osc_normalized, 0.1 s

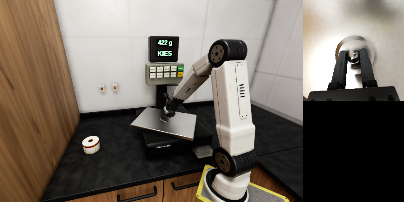R 478 -279 159, 47 -29 -83, -53 -85 0, 19. Camera 159 401 573, 49 -78 -39, -85 -53 0

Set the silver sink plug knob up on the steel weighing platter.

[0.001, -0.004, -0.003, 0.000, 0.000, 0.000, -0.29]
